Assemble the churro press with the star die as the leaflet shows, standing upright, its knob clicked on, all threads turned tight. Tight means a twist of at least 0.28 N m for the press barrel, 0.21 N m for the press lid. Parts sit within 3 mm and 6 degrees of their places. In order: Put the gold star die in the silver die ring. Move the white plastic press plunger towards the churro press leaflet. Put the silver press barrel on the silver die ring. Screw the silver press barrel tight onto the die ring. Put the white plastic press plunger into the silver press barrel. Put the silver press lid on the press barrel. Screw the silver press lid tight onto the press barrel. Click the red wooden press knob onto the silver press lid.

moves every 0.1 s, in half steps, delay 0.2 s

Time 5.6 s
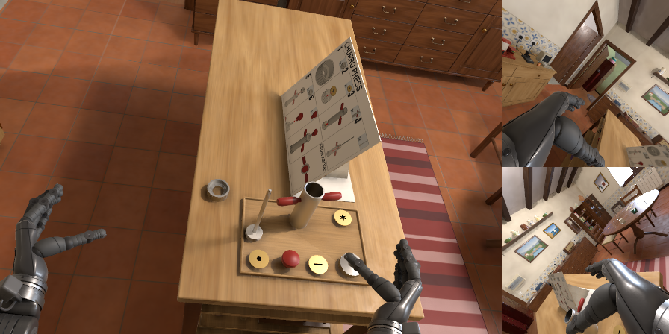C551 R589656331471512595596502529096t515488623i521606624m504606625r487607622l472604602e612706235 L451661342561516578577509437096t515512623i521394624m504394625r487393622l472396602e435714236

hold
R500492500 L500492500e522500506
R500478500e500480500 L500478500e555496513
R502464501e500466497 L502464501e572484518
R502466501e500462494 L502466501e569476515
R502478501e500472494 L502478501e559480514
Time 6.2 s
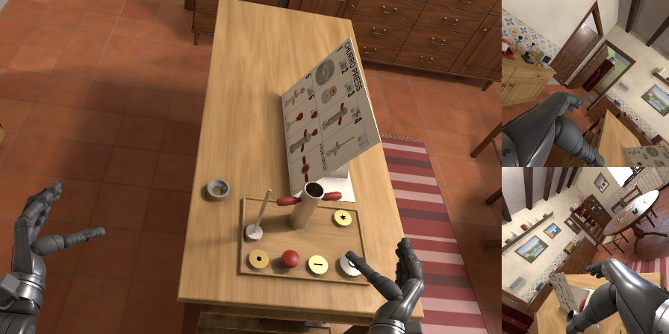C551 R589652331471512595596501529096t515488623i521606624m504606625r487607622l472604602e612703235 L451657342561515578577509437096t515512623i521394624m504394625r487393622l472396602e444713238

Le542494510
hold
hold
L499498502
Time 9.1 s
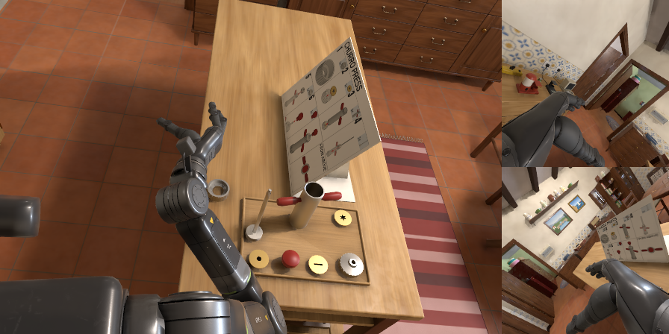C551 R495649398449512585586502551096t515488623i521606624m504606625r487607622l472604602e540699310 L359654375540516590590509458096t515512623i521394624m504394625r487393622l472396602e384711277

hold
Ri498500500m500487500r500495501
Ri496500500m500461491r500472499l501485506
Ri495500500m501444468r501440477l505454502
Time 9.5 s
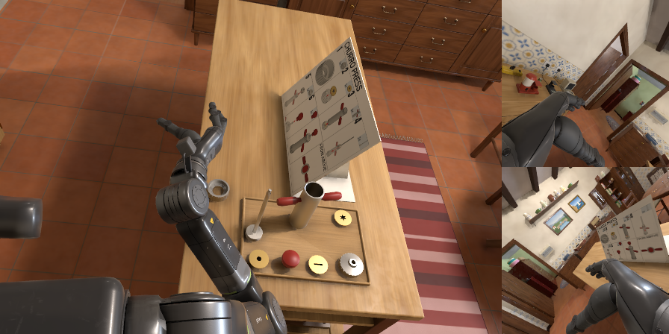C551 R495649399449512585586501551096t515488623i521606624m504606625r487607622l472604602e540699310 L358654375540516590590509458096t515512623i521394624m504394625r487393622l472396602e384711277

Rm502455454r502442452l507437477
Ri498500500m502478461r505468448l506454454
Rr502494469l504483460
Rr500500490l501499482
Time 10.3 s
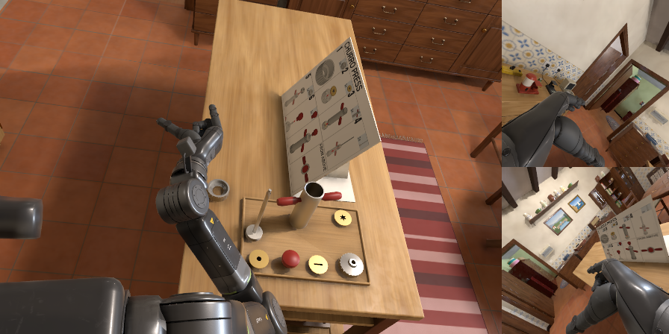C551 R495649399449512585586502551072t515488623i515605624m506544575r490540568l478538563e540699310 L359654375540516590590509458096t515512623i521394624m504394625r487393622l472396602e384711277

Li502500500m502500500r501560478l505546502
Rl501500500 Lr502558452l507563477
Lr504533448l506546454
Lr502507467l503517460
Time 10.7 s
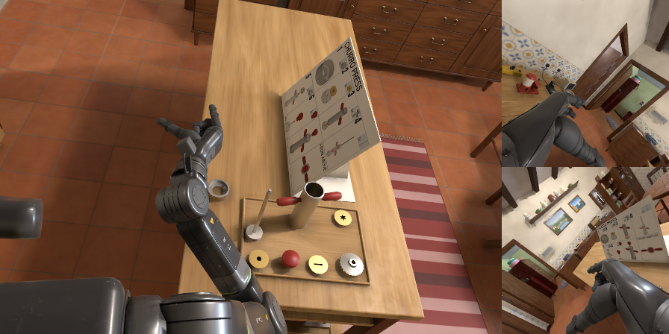C551 R495649399449512585586502551072t515488623i515606624m506544575r490540566l478539560e540699310 L359654375540516590590509458096t515512623i523395624m505394625r486442611l474430608e384711277

Ll501500479
Lr500500498
R502500507t500504501i500496501 L502500504500498503500t500496501i500507501m500504500r500500499l501500497
R507498525497500497500t500510501i500491501 L506502511503490508500t500490501i500508501m500510500e511502494
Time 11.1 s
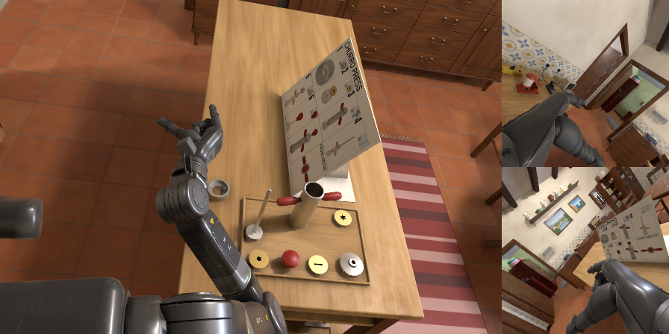C551 R495649399449512585586501551072t515488623i515606624m506544575r490540566l479539560e540699310 L359654375540516590590509458096t515512623i523394624m506394625r490460567l478461563e384711277

R525500535493498496500t500511501i500488501 L514508523507482517500t500490501i501507501m500505500e523504488
R562502530488498492500t500506500i500493500 L524514534510476525500i501504500m500505500e545506488
R597506513487498491500t500505500i500495500 L538522541513476530500t500497501i500502500l500500499e557504486
R623506496485498490500t500508501i500491501m500500499l500500499 L563538544516486530500t500490501i499506500m500507500r500500498l500500498e547504470
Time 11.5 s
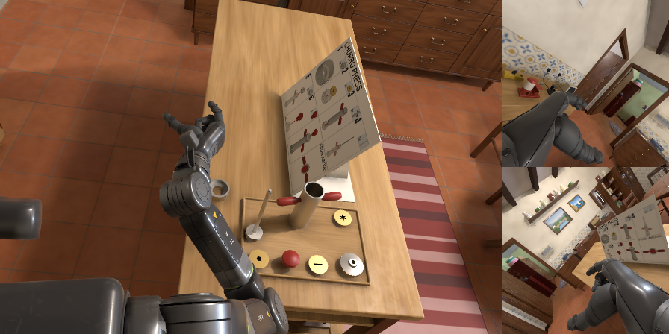C551 R498649403448516584585502552056t515498624i516594625m506544575r490540566l479539560e545696312 L360655378531516594593517466086t515502624i524403626m506401625r490460566l479461560e389711276

R631508484485496490500t500502500i500498500m500499500 L582556540516504530500t500501500i499500500m500502500r500500501l500500499e518502455
R629506477485496490500t500501500 L594568532513528525500t500503499i500499500r500500501e479500448
R626506477486498488500 L598574524510544519500t500505499l500500501e447496451
R623504480486498488500 L598574519507554514500e417490465
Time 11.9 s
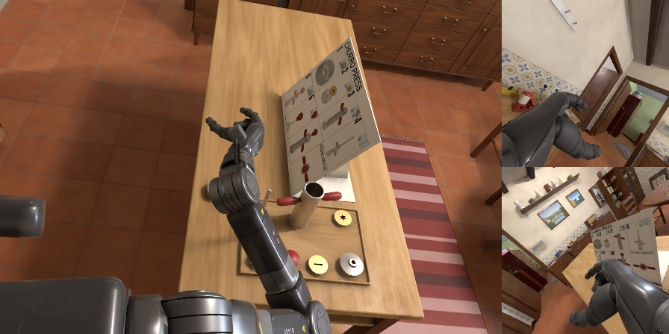C551 R523652402448528581584501554048t515503625i516589626m506543574r490540566l479540559e567683297 L374664387524511596588540474077t515498625i523406626m506406625r490460565l479461559e393712268

R625506484485498490500m500501500 L600572516505558512500e398484483
R628506484485498490500e521468439 L603568513502560513500
R629506482485498490500 L609564512499560513500
R626506483485498490500 L609560512497556513500
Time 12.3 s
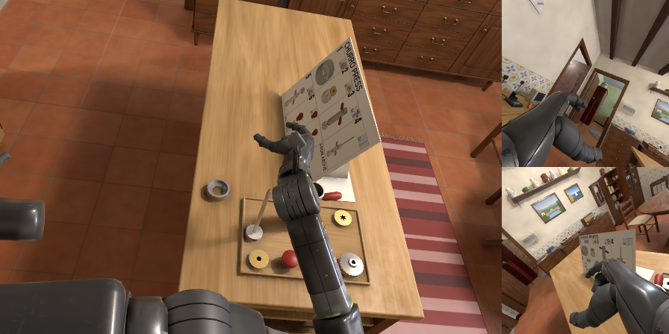C551 R549653397449540576583501555049t515503625i515591625m506543574r490540566l479539559e576673281 L397679389557510582568550446082t515501624i523405626m506405625r490460566l479461560e376709264

R625508484485498490500 L610554513494554513500
R628508484486498488500 L613550516491550513500
R626510483485498487500 L615546517490546515500
R626514483484498488500 L622540518486542517500
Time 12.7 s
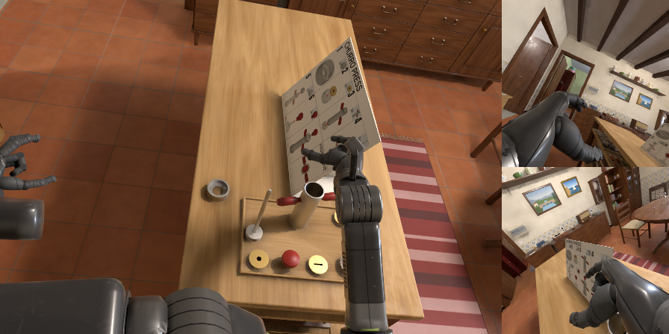C551 R576656393451551571582501557050t515503625i515591625m506544575r490540566l479539559e578669275 L421691390582518554537554424082t515502624i523405626m506405625r490460566l479461560e360703278

R619526482484496488500e516470503 L622534521480536517500
R608550477483496486500e511478499 L625528524476528519500
R585576476482498484500 L627520525472520520500
R555600476482498484500 L628510526468512522500
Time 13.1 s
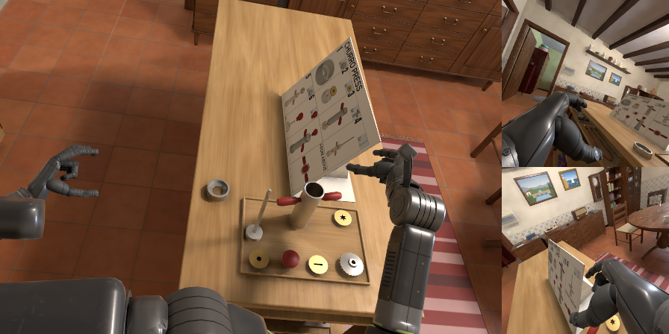C551 R601661388453562563581501559050t515503625i515591625m506544575r490540566l479539559e581663275 L447701392591532526509547412082t515502624i523405626m506405625r490460566l479461560e357695301

R530618478483498486500 L630504528463504524500
R508624478485498487500 L630500530459494526500e585428624
R497622482486498488500 L625498529458488527500e604426612
R491614486488498490500 L614502527461486524500
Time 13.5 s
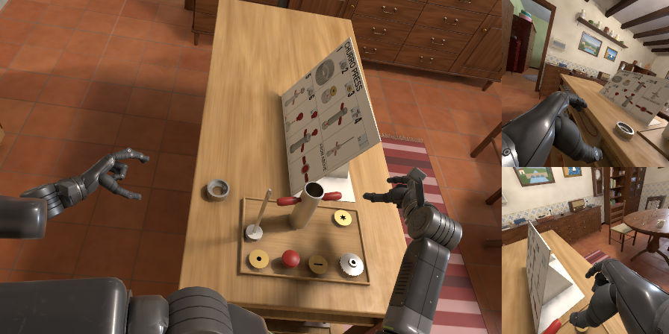C551 R612683383459573554579500561050t515503625i515591625m506544575r490540566l479539559e579667272 L474704396587549510497526403082t515502624i523405626m506405625r490460566l479461560e370683326

R487598494489498491500e491516498 L595514522467488519500
R483566507 L563524513481494513500
R484538512497500497500 L531526503
R488514508498500499500 L508516499
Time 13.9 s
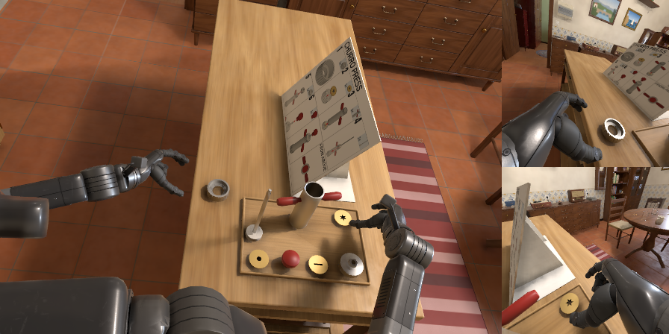C551 R612703380463580548578500562050t515503625i515591625m506544575r490540566l479539559e576670271 L495707400578562504503502400082t515502624i523405626m506405625r490460566l479461560e387674337

hold
hold
hold
hold
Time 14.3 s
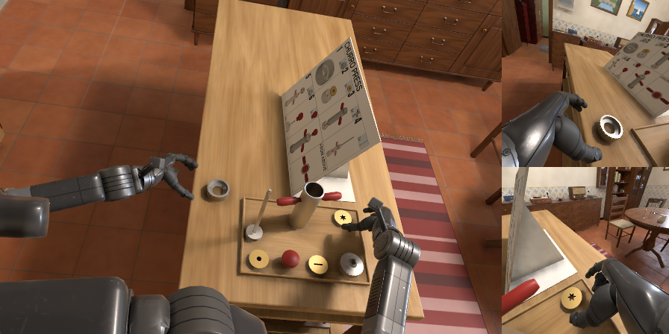C551 R609709382463581546578500562050t515503625i515591625m506544575r490540566l479539559e576671272 L499710401576564502503500400082t515502624i523405626m506405625r490460566l479461560e393674338

hold
R497494500 L497496500
hold
L496496502
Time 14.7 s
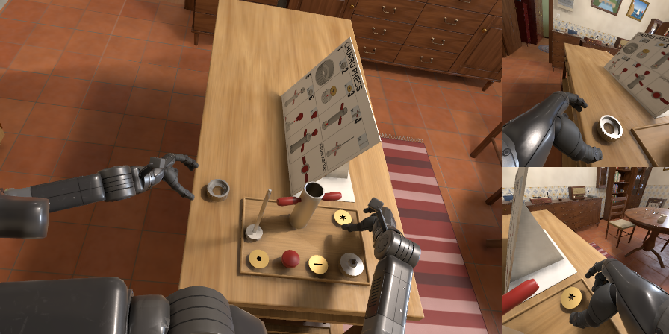C551 R610709382463581546578500562050t515503625i515591625m506544575r490540566l479539559e576671272 L499710401576564502503500400082t515502624i523405626m506405625r490460566l479461560e393674338

hold
L497498500
hold
Rt500501500i500497500
R490504502t500504500i500494500
R482516508i500493500
R477526514t500504500i500494500
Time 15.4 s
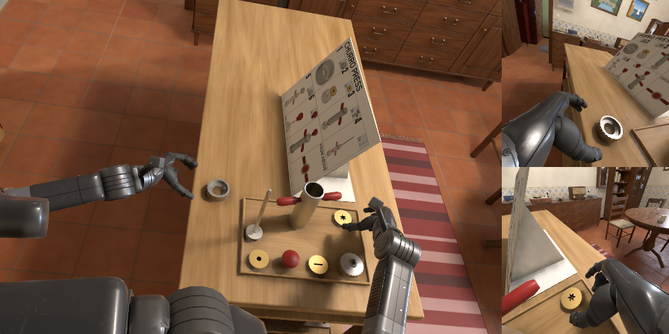C551 R610708382463581546578500562048t515503625i516589625m506544575r490540566l479539559e576671272 L499710401576564502503500400082t515502624i523405626m506405625r490460566l479461560e392674338

R477530517t500504500i500494500
R480528517t500504500i500494500
R485524514t500504500i500495500
R491512508t500504500i500495500
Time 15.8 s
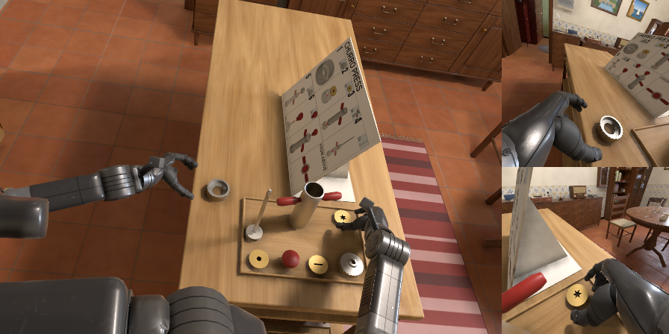C551 R606714385463581546578500562039t515508625i516581625m506544575r490540566l479539559e575674274 L499710401576564502503500400082t515502624i523405626m506405625r490460566l479461560e392674338

R495504503t500504500i499500500
R497498500t500504500
Rt500504500
Rt500504500i500501500
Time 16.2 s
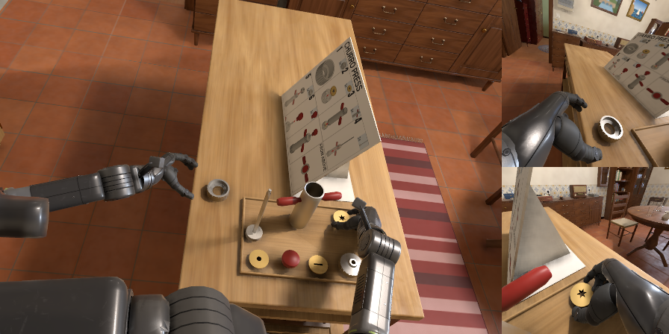C551 R604717387463581546578500562032t515513624i515577625m506544575r490540566l479539559e574675275 L499710401576564502503500400082t515502624i523405626m506405625r490460566l479461560e392674338

Rt500505500
Rt500505500
R498490499i501495500m500500499
R498472499t500508499i501488499m500500497r500500497l500500498
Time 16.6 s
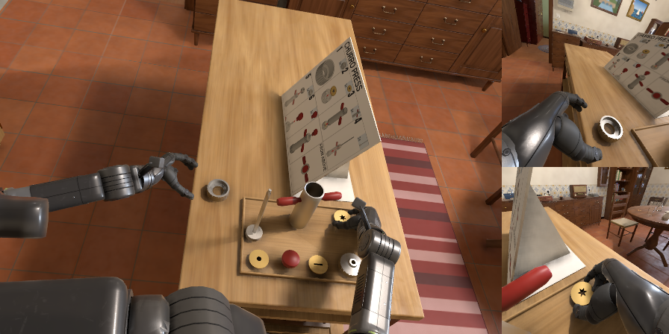C551 R604717387463581546578500562029t515517625i515579625m506544575r490540566l479539559e574675275 L499710401576564502503500400082t515502624i523405626m506405625r490460566l479461560e392674338

R489454488500496500500t501513498i502484498
R469446460500492500500m500500497r500500497l501500497
R447454430500488500500t501513497i501488497m500500497r500500497
R431466406500486500500t500509498i500492499m500500497r500500497l501501498
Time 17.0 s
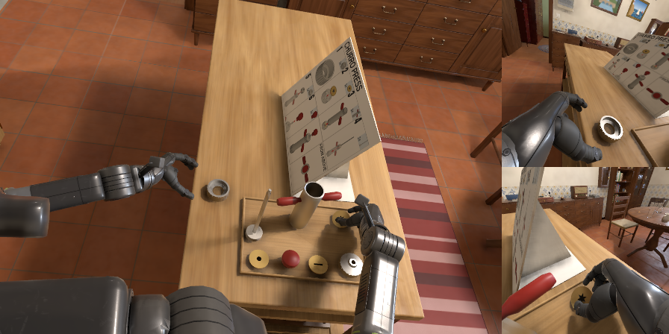C551 R602710384462581545577500564011t516528623i517565624m506544571r490540563l479540557e575673271 L499710401576564502503500400082t515502624i523405626m506405625r490460566l479461560e392674338

R422476398500484500500t499496502i498504503m500500504r500500504l500499504
R416482395500482500500t499496503i498504503l500499504e457498397
R407484406499480502500t499498502i499501502e455494405
R394486424499478502500t500504500i501495500e452500424
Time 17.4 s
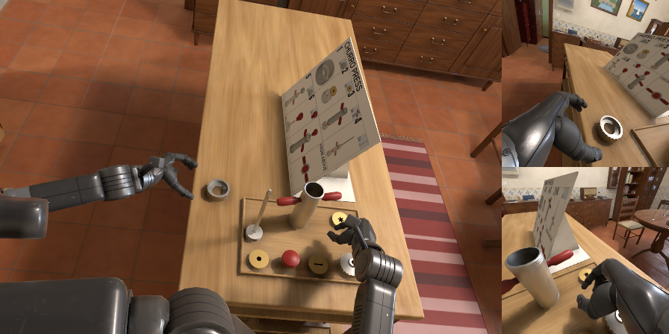C551 R587704364458581541570499572009t515530624i515565625m506544573r490540565l479539559e567674251 L499710401577564502503500400082t515502624i523405626m506405625r490460566l479461560e392674338

R380488452500476503500t500506500i501494500e447524454
R370492488500476503500t500505500i501494500e463530484
R367494519499478502500t500504500i500494500e487530515
R373496546500480500500t500504500i500494500e510526546
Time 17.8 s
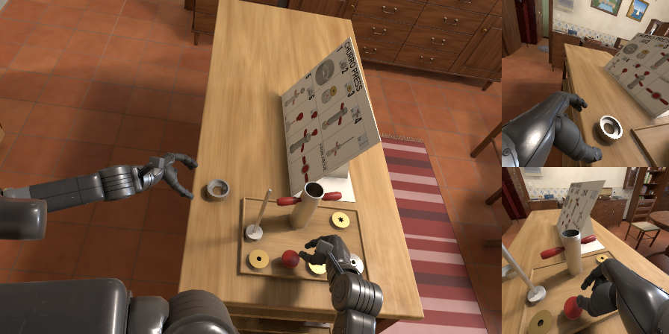C551 R564702353452581535558500581001t515535624i516559626m506544574r490540566l479539559e558677240 L499710401577564502503500400082t515502624i523405626m506405625r490460566l479461560e393674338

R375498561500482500500t500504500i501494499
R380498568500482500500t500504500
R380498571500482500500t499505500
R383498573500482500500t500504499i500496499
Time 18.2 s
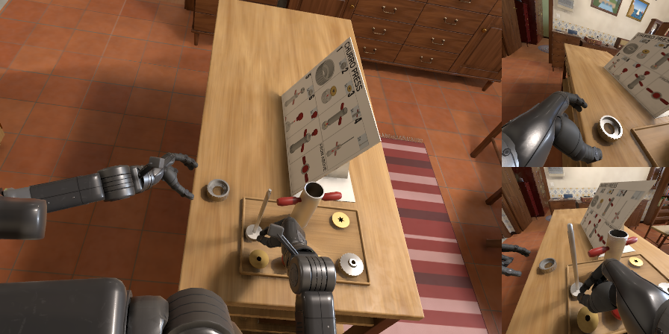C551 R539702364448581528547500588000t515539625i517552625m506544574r490540566l479539559e560683253 L499710401576564502503500400082t515502624i523405626m506405625r490460566l479461560e393674338

R398500584500482500500t501506498i501493498m500500497r500500497l500500498
R431504604500482500500t501504498i501494498l500500497
R463510619500482500500m500500497r500500497
R493516618502484501500m500500497r500501498l500501498
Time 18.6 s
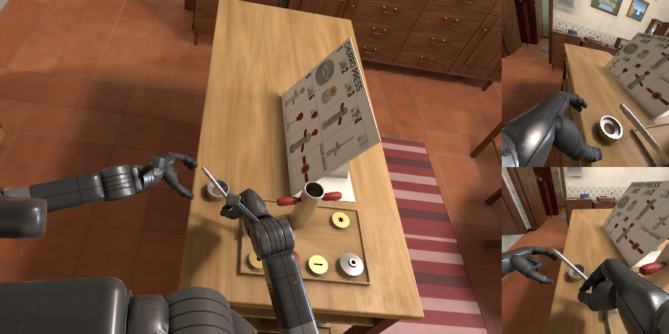C551 R519703381445581521535500594000t515540624i517551625m506544572r490540564l479539558e563689278 L499710401576564503503500400082t515502624i523405626m506405625r490460566l479461560e393674338

R507522599502488501500m500500497r500501498
R510532559502492501500t500504499l500501499
R504532522
R500520503
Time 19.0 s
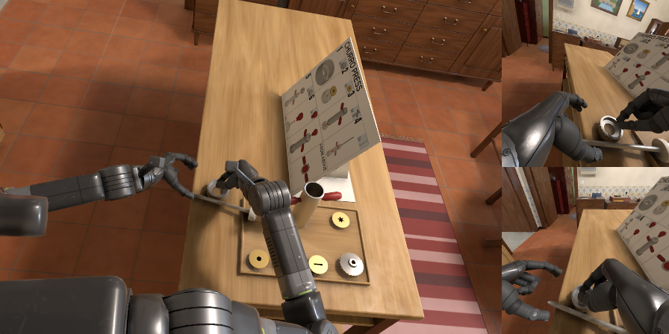C551 R519707401443581515526500596000t515540624i517551625m506544569r490541561l478540556e563688296 L499710401576564502503500400082t515502624i523405626m506405625r490460566l479461560e393674338

Rr499500499
hold
hold
Rt500504498l501500499
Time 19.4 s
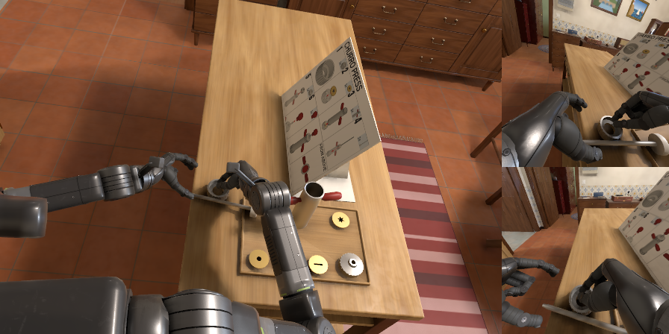C551 R519710401443581516526500596000t515540624i517551625m506544568r490541561l478540555e562689296 L499710401576564502503500400082t515502624i523405626m506405625r490460566l479461560e393674338

Ri500496499
R500498497
Rt500503499i501496499
hold
hold
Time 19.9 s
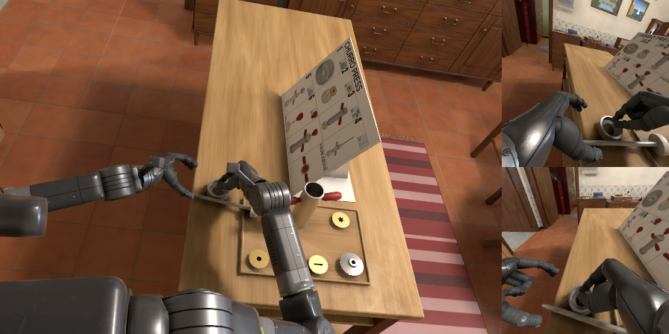C551 R519710401443581516526500596000t515539624i517551625m506544568r490541560l479540555e562689296 L499710401576564502503500400082t515502624i523405626m506405625r490460566l479461560e393674338

R498490499
R498484499i500497499
R498484499
hold
hold
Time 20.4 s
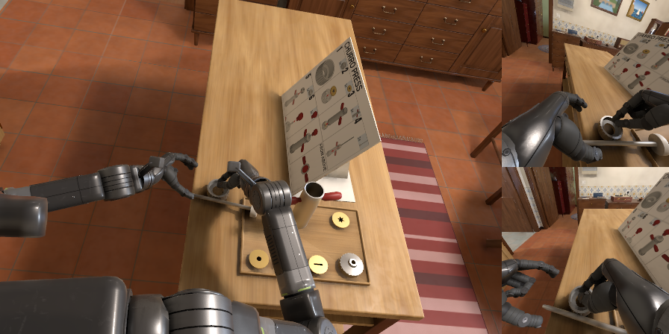C551 R519708401443581516526500596000t515539624i517551625m506544568r490541560l479540555e562688296 L499710401576564502503500400082t515502624i523405626m506405625r490460566l479461560e393674338

hold
Rt500500499i500501500l500500501
R497496497497502500500t500488501i499514502m500500503r500500502l500500502
R497488497498500499500t500474501i498528502m500500505r500501503l500500503
R498476499t500471500i498532499m500500505r500500504
R498462499t500480499i499522498m500500502r500500502l500500502
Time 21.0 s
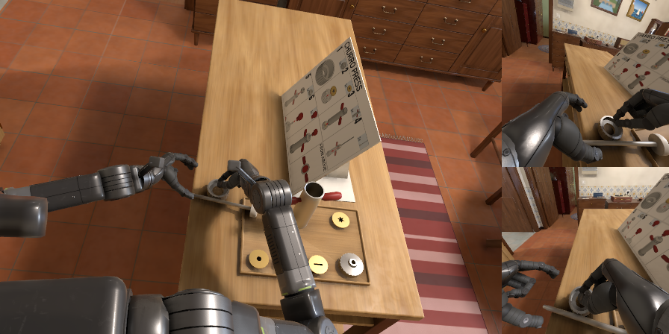C551 R519708401443581515527501596003t515533624i516558627m506544570r490541562l478540556e563688297 L499710401576564502503500400082t515502624i523405626m506405625r490460566l479461560e393674338

R498454499502500501500t500491499i500510498m500500501r500500502
R498460499i500502500r500500501
R498470499l501499501
Rr500499501
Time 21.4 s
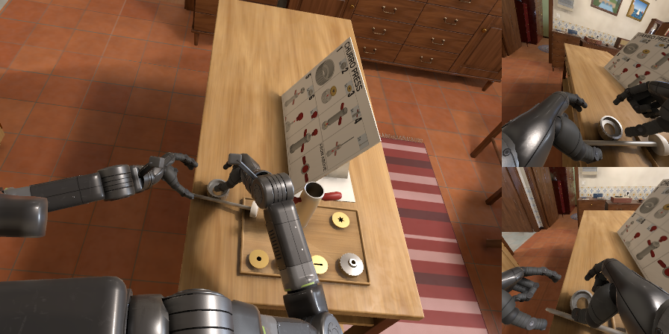C551 R519702401443581515526500596040t515509624i515585625m506544573r490541564l478540558e564686298 L499710401576564502503500400082t515502624i523405626m506405625r490460566l479461560e393674338

Rt500501501i500499500
Rt500501500
Rt500501500
hold
Rt500499500i500501500m500500501
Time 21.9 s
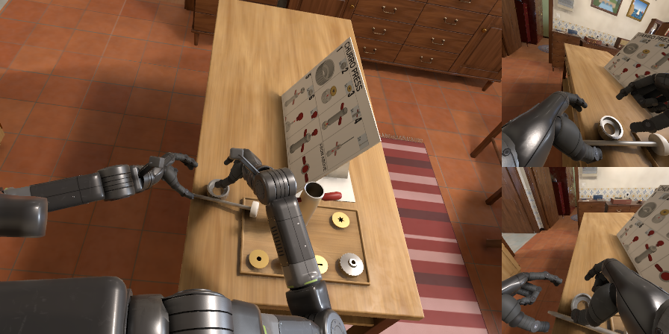C551 R519698401443581516526500596040t515509624i515584626m506544574r490540566l479539559e565685299 L499710401576564502503500400082t515502624i523405626m506405625r490460566l479461560e393674338

Rt500495501i502507501m499501512
Rt500487500i505513500m498509532
Rt500483499i506515499m499537546
Rt500484498i507514498m501559537
R498496499m502546517
Rm502527502
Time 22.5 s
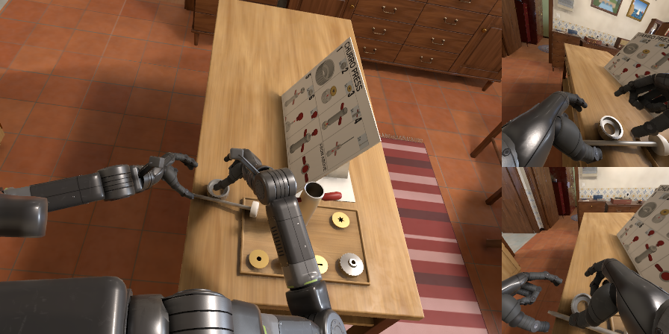C551 R519699401443581516526500596073t515494624i520599626m504565617r490540566l479539559e565685299 L499710401576564502503500400082t515502624i523405626m506405625r490460566l479461560e393674338

Rm500511499
Rm500506500
Ri499500500m500501500
Ri497500500m499485500
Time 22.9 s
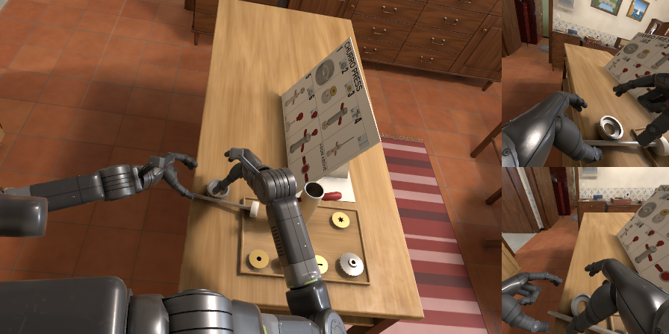C551 R519698401443581516526500596096t515487623i524606624m506605625r490540566l479539559e565685299 L499710401576564502503500400082t515502624i523405626m506405625r490460566l479461560e393674338

Ri494500500m498453485
Ri493500499m499446465
Rm501459453
Ri497500500m502483465
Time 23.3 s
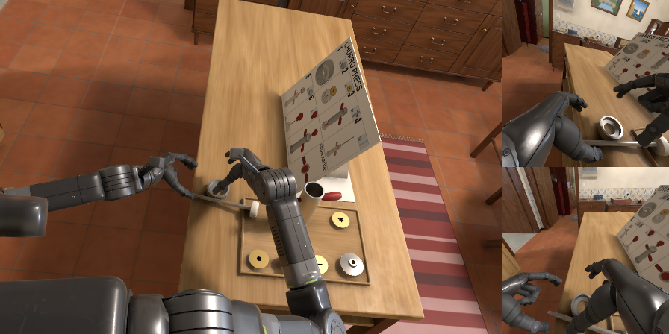C551 R519698401443581516526500596086t515487623i519605624m504571618r490540566l479539559e565685299 L499710401576564502503500400082t515502624i523405626m506405625r490460566l479461560e393674338

hold
hold
hold
R508484488t500505501i500495501
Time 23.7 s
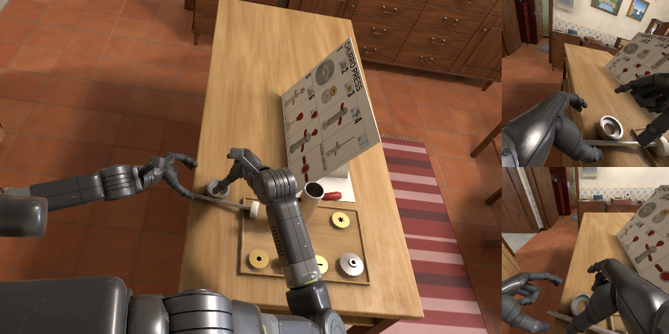C551 R519698401443581516526500596072t515488623i515605624m506544575r490540566l479539559e565685299 L499710401576564502503500400082t515502624i523405626m506405625r490460566l479461560e393674338

R522468477t500511502i500490502
R541446462500502500500t500513501
R556430448t500506500i500494500e535468456
R568420440498504499500t500503500i500496500e532466451
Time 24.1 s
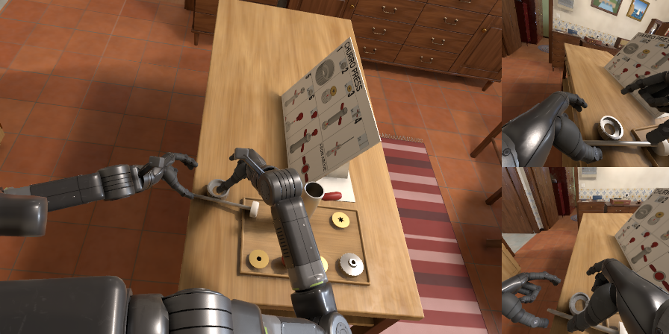C551 R524693397443580516527500596057t515498625i515597626m507543575r490540566l479539559e569682295 L499710401577564502503500400082t515502624i523405626m506405625r490460566l479461560e393674338

R576418436t500503500i500496500e525472450
R589424440500504500500t500505500m500500499
R599438443t500509501i500493501m500500497r500500498l500500498
R611454451498504499500t500501500i500499500m499500500r501500500l501500500
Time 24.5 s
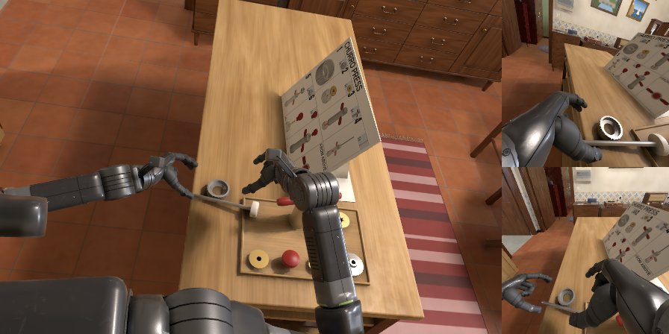C551 R539677385444581518530500595050t515503625i515591626m507543575r490540566l479539559e573677285 L499710401577564502503500400082t515502624i523405626m506405625r490460566l479461560e393674338

R620470459498504499500t500498500m500500501r500500501l500500501
R627488467r500500501
R627504475500502500500
R628524484498504499500
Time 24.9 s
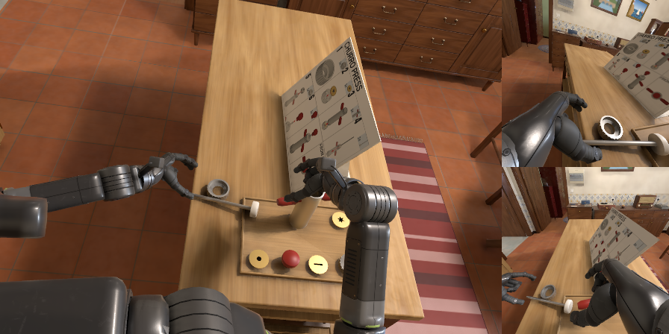C551 R563671376444581519532500595048t515504625i515590626m506543574r490540566l479539560e574676279 L499710401576564502503500400082t515502624i523405626m506405625r490460566l479461560e393674338

R623542493498504499500
R612560505498504499500
R604574514500506500500
R595586522
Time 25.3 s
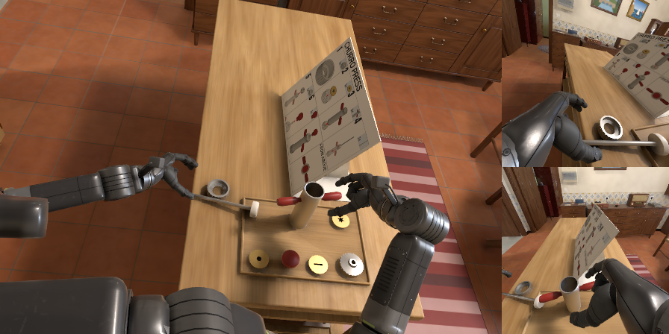C551 R588679374444581520534500594049t515503625i515590626m507543574r490540566l478539560e575675280 L499710401576564502503500400082t515502624i523405626m506405625r490460566l479461560e393674338

R587592525500504497500
R573592526500504497500
R556586524500506497500
R525568519
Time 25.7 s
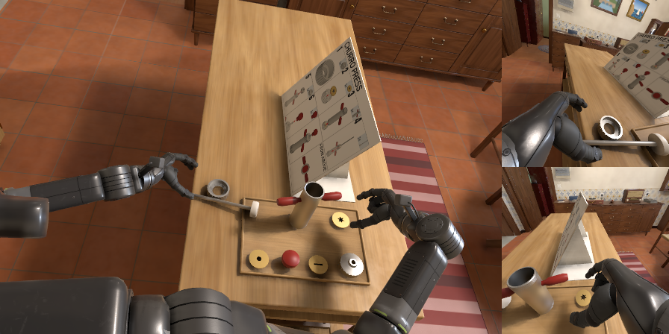C551 R607697379445581521536500593049t515503625i515590626m507543574r490540566l478539560e576673288 L499710401576564502503500400082t515502624i523405626m506405625r490460566l479461560e392674338

R497548513
R486524507
hold
R498498499
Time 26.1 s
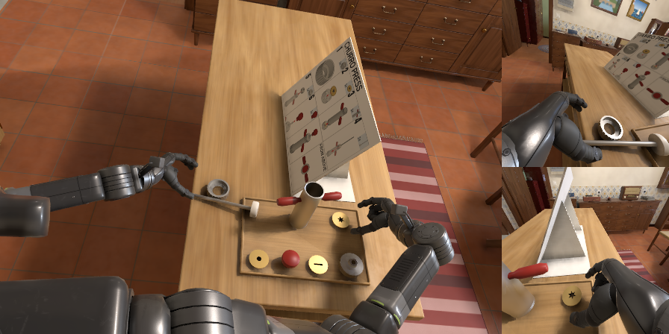C551 R609707382445581522538500593049t515503625i515590626m507543574r490540566l478539560e575674292 L499710401576564502503500400082t515502624i523405626m506405625r490460566l479461560e392674338

hold
hold
R490510505t500503500i500496500
R481522510
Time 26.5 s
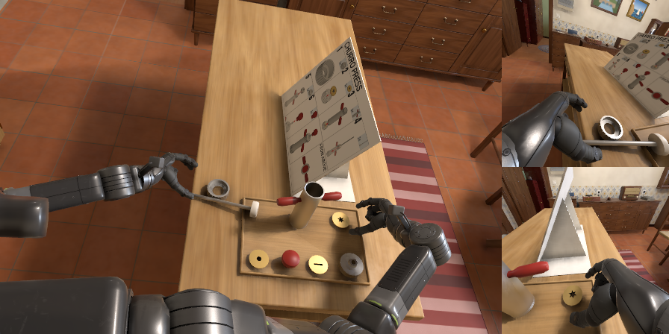C551 R609708382446581522538500592049t515503625i515590626m507543574r490540566l478539560e574675292 L499710401576564502503500400082t515502624i523405626m506405625r490460566l479461560e392674338

R474532512t500503500i500496500
R475532510t500503500i500496500
R478530510t500503500i500496500
R481522507t500503500i500496500
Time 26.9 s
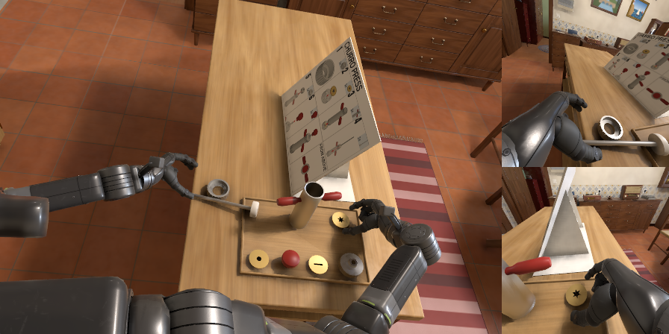C551 R605714384446581522538500592043t515506625i515585626m507543574r490540566l478539560e572678293 L499710401576564502503500400082t515502624i523405626m506405625r490460566l479461560e392674338

R487512502t500503500i500496500
Rt500503500i500496500
Rt500503500i500495500
Rt500503500i500495500
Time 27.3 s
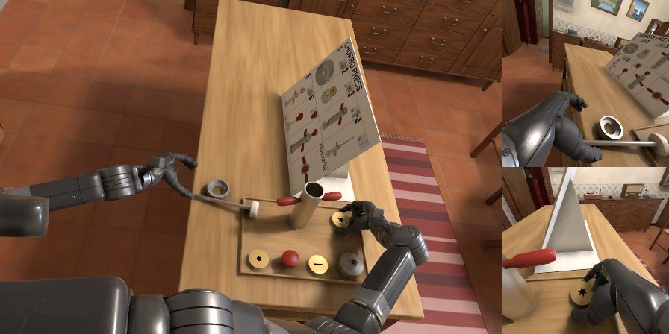C551 R603717385446581522538500592037t515510625i515580626m507543574r490540566l478539560e570680293 L499710401576564502503500400082t515502624i523405626m506405625r490460566l479461560e392674338

Rt500503500i500495500
Rt499504500i499494500
Rt499504500i499494500
Rt500504500i500499500
